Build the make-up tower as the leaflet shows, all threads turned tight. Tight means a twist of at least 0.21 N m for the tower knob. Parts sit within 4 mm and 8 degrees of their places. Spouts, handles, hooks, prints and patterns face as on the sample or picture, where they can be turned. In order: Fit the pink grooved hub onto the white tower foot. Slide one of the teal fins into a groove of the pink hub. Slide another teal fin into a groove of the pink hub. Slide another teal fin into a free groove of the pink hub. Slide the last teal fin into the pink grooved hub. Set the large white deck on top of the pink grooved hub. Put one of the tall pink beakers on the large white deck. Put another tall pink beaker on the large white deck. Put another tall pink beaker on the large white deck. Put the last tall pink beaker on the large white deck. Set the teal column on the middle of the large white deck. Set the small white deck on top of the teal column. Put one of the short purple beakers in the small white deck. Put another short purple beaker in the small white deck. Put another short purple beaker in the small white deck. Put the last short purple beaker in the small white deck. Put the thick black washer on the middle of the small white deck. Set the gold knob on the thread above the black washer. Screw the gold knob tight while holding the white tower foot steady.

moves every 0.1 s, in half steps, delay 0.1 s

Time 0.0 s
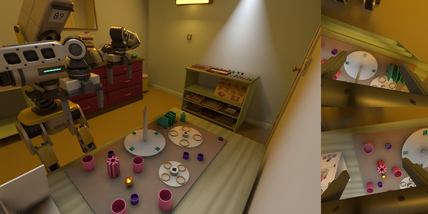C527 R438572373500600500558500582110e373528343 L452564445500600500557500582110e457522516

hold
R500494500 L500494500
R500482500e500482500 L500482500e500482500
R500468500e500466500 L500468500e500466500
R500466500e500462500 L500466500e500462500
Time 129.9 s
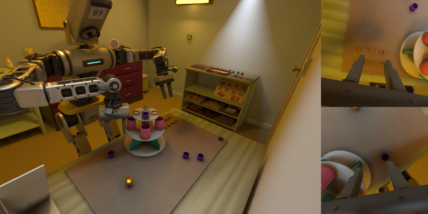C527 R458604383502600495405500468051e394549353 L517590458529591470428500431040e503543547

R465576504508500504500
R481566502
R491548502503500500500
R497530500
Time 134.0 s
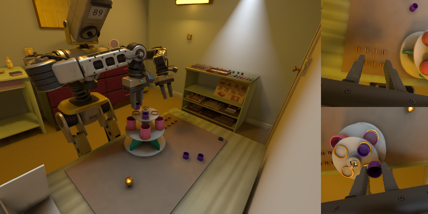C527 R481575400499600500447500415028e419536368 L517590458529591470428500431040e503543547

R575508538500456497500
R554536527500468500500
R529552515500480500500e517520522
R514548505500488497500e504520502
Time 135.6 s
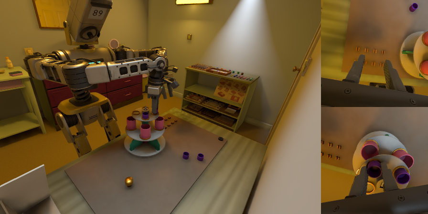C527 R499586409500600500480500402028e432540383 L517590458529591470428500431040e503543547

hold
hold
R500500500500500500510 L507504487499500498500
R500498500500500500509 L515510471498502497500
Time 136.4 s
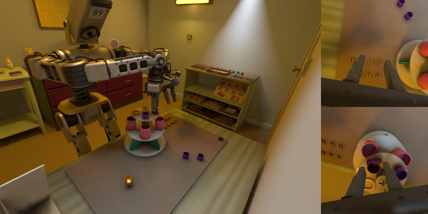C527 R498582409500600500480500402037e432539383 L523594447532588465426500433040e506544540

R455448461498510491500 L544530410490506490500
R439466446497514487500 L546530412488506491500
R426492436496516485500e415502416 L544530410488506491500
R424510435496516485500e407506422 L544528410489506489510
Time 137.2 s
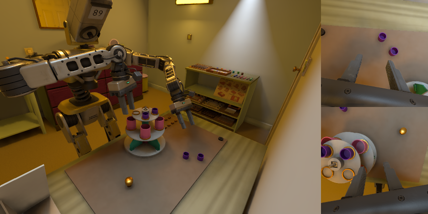C527 R471577385520598491460500408037e401538356 L542607408539577449420500439050e511553509

R423524436493516488500 L543532411488506491500
R424524435493516488500 L541534418488506491500
R427526435493516488500 L536534432490504493500
R430526438493516488500 L528534448492504493500
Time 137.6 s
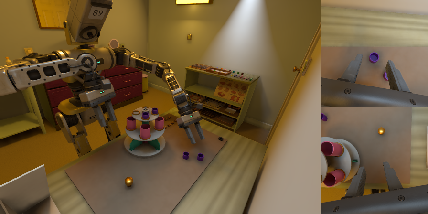C527 R454582371529594483449500414037e378543349 L551615390541570441418500443050e508559491

R440528448493514490500 L517528467495502496500
R452530461494510492500 L508520484
R472528476496506495500 L505512496
R486522488
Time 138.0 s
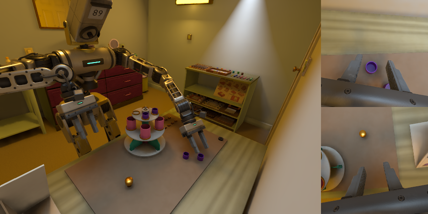C527 R442588361534591476442500419037e357546350 L554620384541567439417500444050e503564481

R495514496 L502500499
hold
R500500500
hold
L501502502
L501510502
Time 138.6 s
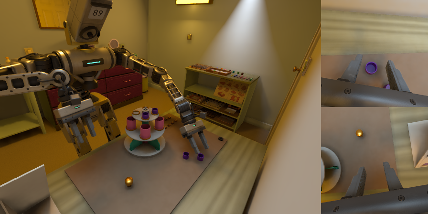C527 R441590360534591475441500419037e354547350 L554620384541567439417500444050e502564481

L501522502
L500532500
L502536499
L500528497
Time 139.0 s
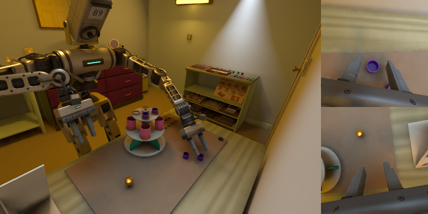C527 R441590360534591475441500419037e354547350 L555625384541567439417500444050e501567480

L500520500
hold
L500502500
hold
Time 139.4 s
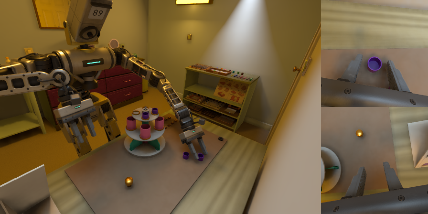C527 R441590360534591475441500419037e354547350 L555629384541567439417500444050e499569478

L500500500500500500474
hold
hold
hold
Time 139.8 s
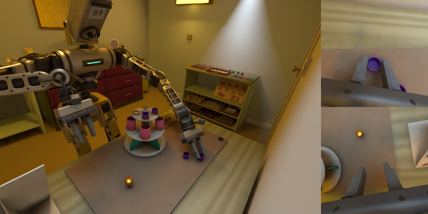C527 R441590360534591475441500419037e354547350 L555629384541567439417500444027e499569478

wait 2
L498482501
L497460502500502500500
L489436509500504500500
L478422517500506500500e536454550
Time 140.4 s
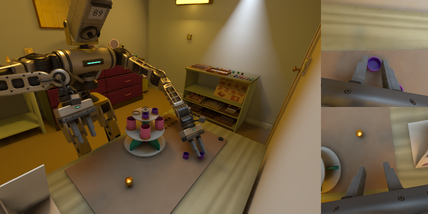C527 R441590360534591475441500419037e354547350 L554625384541567438417500445028e501567480

L463414531500508500500e538446569
L447418543500512500500
L435430553501516502500
L426440557501516502500
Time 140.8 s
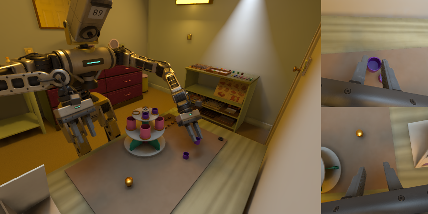C527 R441590360534591476441500419037e354547350 L547608390538567436414501450028e509557494

L421448561501518502500
L419450562498518501500
L419452565498518501500
L419452565501518502500
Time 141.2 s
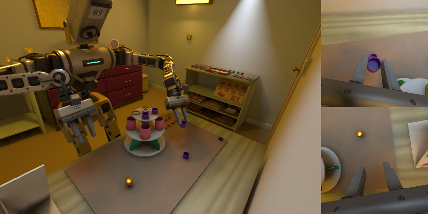C527 R441590360534591476441500419037e354547350 L530595403529567432408500461028e512551513

L418452563501520502500
L418452561501520502500
L414450556501520502500
L410448544500520500500
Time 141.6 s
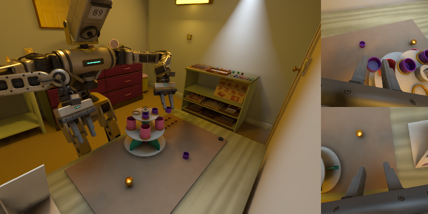C527 R441590360534591476441500419037e354547350 L513585417520567428404500473028e510546529

L408448515500520500500
L410456488501520502500e506470475
L428490475501518502500e508482458
Re500494500 L451526472500512500500e509508460
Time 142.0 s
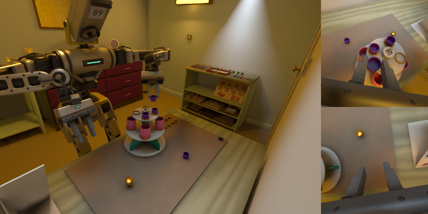C527 R441590360534591475441500419037e354547350 L494574422509567426401500487028e509541531

L475538481500506500500
L491532492
L499518498
hold
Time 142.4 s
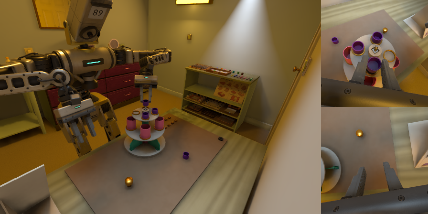C527 R441590360534591475441500419037e354546350 L487580418505567426400500493028e511543525

hold
hold
L500508500
L500514500
L500516500
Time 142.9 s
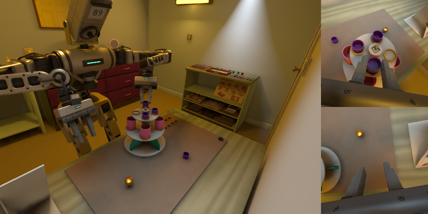C527 R441590360534591475441500419037e354546350 L487581418505567426400500493028e511544525

L500512500
L500510500
L500508500
L500506500
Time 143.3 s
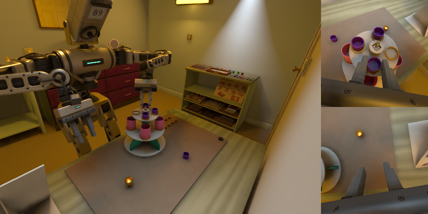C527 R441590360534591475441500419037e354546350 L487584418505567426400500493028e511545525

hold
hold
L500500500500502500510
L500500500500502500509
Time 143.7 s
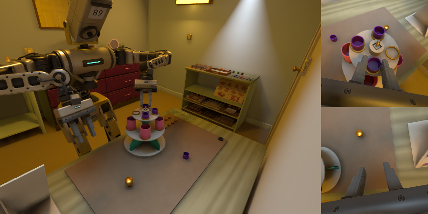C527 R441590360534591475441500419037e354546350 L487585418505567426400500493028e511546525

hold
hold
L500498500
L502482499498498501500
L504466499499494506500
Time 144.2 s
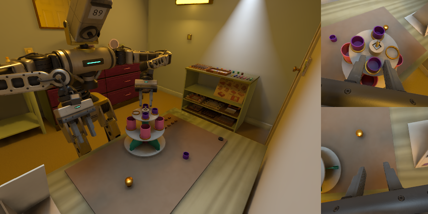C527 R441590360534591475441500419037e354546350 L487584418505567426400500494037e511546526

L516458498502482516500
L530458497504470528500
L542476495503460540500
L551496494505450549500
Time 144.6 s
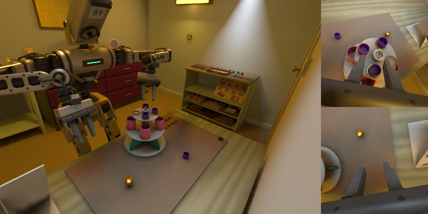C527 R441590360534591475441500419037e354546350 L492576417506569428404485477037e510542525

L555510493505444552500
L555516493503444550500
L555520493502444549500
L555520493504442548500e501504489
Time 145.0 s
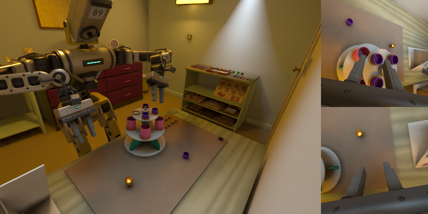C527 R441590360534591475441500419037e354546350 L503578416507574433433454442037e511544524

L554522494504440548500e502500483
L554520491503440546500
L549520485503440546500
L545520480503438546500
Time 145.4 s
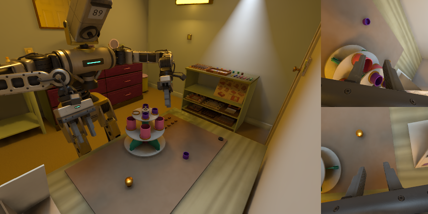C527 R441590360534591475441500419037e354546350 L515583414509578438484440422037e511545521

L542520473503436543500
L538520468502436542514
L534520462501436540500
L533520457502436539500e496502440
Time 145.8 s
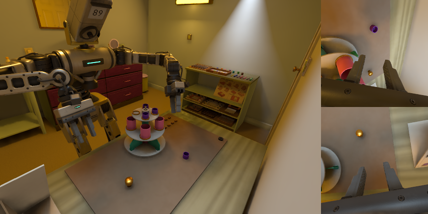C527 R441590360534591475441500419037e354546350 L524587408510582444541445427050e512547511

L532520453502434539500e493500432
L529520450501434537500e489500430
L528522451500434536500
L527524454498432534500
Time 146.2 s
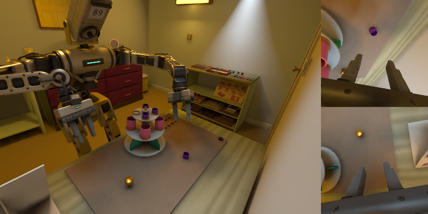C527 R441591360534591475441500419037e354546350 L530591398511586450580462453051e510547497

L526538455500432533500
L524556459500432533500
L518576468499440528500
L514588479499450521500
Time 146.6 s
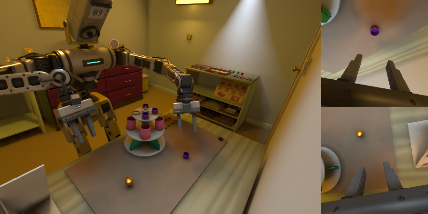C527 R441590360534591475441500419037e354546350 L536601388512589457599489505051e505551481

L509584488498462514500
L505572496499474508500
L502550499499486506500
L502532499500492503500
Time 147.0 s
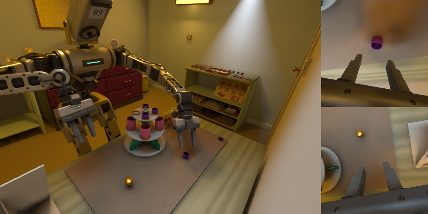C527 R441590360534591475441500419037e354546350 L537619386514591460595499530051e500559473

L500514500
L501504502
hold
L500500500
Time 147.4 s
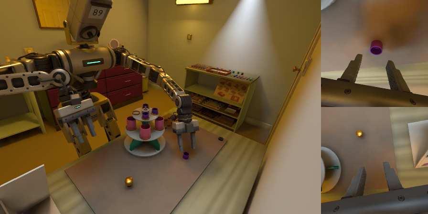C527 R441590360534591475441500419037e354546350 L537621386514591460595500532051e498561472

L500502500
L500510500
L500522500
L500532500
L500536500
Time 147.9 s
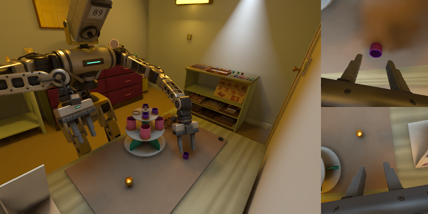C527 R441590360534591475441500419037e354546350 L538625386514591460595500532051e498562471

L500528500
L501520502
hold
L499502498
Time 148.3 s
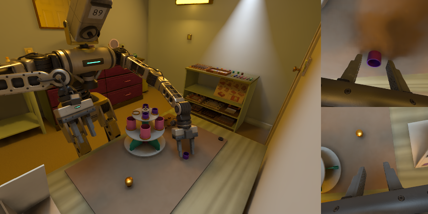C527 R441590360534591475441500419037e354546350 L538630386514591460595500532051e495565470

hold
L500500500500500500474
hold
hold
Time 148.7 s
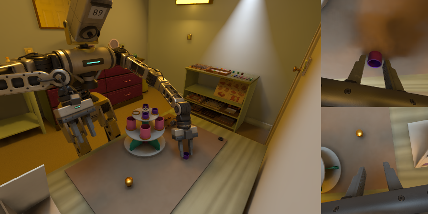C527 R441590360534591475441500419037e354546350 L537630386514591460595500532027e495566469

hold
hold
L500500500500500500497
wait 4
L500482500500502500500e509486505
L500460500500504500500e517474512
L500436500500506500500
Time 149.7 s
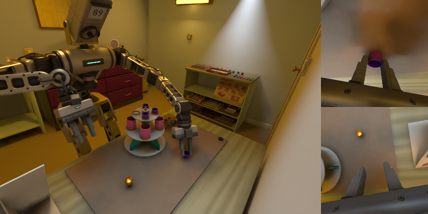C527 R441591360534591476441500419037e354546350 L538628386514590460595500531028e496565470

L498418501501510502500
L496400501500514500500
L490392503500516500500
L476392506500524500500
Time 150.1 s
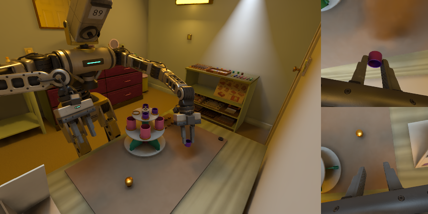C527 R441590360534591475441500419037e354546350 L537609386510590459597500523028e500556474

L460398511501534502500e517448525
L441410518501544502500e517458532
L423424524500554500500e520474535
L408438531500562500500e516484533
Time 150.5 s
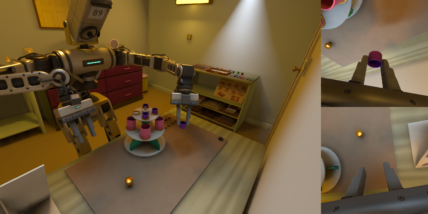C527 R441590360534591475441500419037e354546350 L527588389499591458600500496028e505546479

L400450534501564502500e512486529
L396456535501566502500
L394458536500568503500
L394460536500568503500
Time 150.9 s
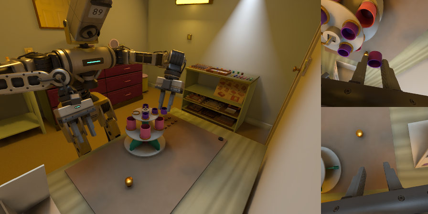C527 R441590360534591475441500419037e354546350 L505576396479591463586499450028e507543486

L395464538501568502500
L400482537501568502500e495498491
L409506532500562500500e496506488
L437536523500548500500e497520490
